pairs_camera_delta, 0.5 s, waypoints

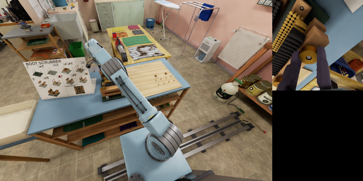R -298 -184 807, 0 62 78, -91 -32 25, 27. Base. Head -19 52. Camera 666, 0 -62 -78

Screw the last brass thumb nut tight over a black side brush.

position x=+0 y=-1 z=+1 rotation rx=+0.0 ry=-0.5 rz=-0.6 grip=+12 | base forward=+0 left=+0 turn_left=+0.0
